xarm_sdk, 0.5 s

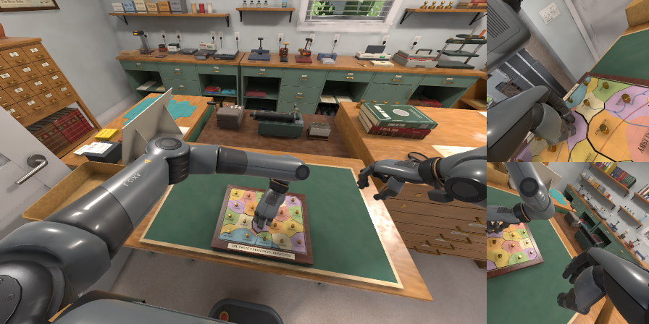R 469 -317 1040, 0 -1 -100, 85 53 0, 27, tips 16 25 123, 26 69 124, 6 69 124, -13 40 67. L 408 -8 872, -10 6 -99, 93 -34 -12, 2, tips 17 -37 123, 24 -55 125, 6 -55 124, -14 -43 56. Base. Camera 131 12 1441, 70 11 -71, 15 -99 0
right.set_servo_cartesian([469.4, -317.2, 1040.0, 179.9, 0.4, 121.8])
right.set_gripper_position(241)
right.move_thumb(16.5, 25.0, 123.4)
right.move_index(25.5, 68.7, 124.4)
right.move_middle(5.6, 68.7, 124.2)
right.move_ring(-13.1, 40.3, 66.5)
left.set_servo_cartesian([408.1, -8.0, 871.8, -173.3, -1.4, 70.1])
left.set_gripper_position(17)
left.move_thumb(16.5, -36.5, 123.4)
left.move_index(24.2, -55.1, 125.1)
left.move_middle(5.6, -54.8, 124.2)
left.move_ring(-13.5, -42.6, 56.3)
base.move(0.0, 0.0, 0.0)

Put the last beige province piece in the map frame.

right.set_servo_cartesian([469.4, -317.4, 1040.0, 179.9, 0.4, 121.8])
right.set_gripper_position(243)
right.move_thumb(16.6, 24.9, 123.4)
right.move_index(25.3, 68.8, 124.4)
right.move_middle(5.6, 68.4, 124.0)
right.move_ring(-13.2, 40.3, 66.6)
left.set_servo_cartesian([406.2, -5.8, 866.9, -178.1, -0.8, 70.2])
left.set_gripper_position(1)
left.move_thumb(17.6, -47.3, 120.4)
left.move_index(23.2, -47.3, 122.2)
left.move_middle(5.6, -50.2, 122.1)
left.move_ring(-13.4, -42.6, 56.2)
